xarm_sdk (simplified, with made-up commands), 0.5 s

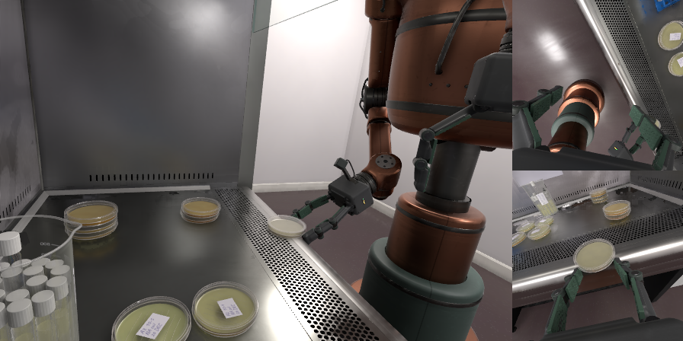R 252 -324 781, 60 -60 -53, -71 -71 0, 72. L 427 -60 973, 0 0 -100, 0 -100 0, 138. Camera 876 -214 1084, -90 -35 -27, -39 92 10
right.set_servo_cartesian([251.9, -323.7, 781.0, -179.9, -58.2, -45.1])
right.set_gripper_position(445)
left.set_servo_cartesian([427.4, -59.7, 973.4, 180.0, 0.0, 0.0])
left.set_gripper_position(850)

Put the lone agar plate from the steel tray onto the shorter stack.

right.set_servo_cartesian([252.7, -324.7, 787.6, -180.0, -58.3, -45.1])
right.set_gripper_position(386)
left.set_servo_cartesian([427.6, -60.0, 973.3, 180.0, 0.0, 0.0])
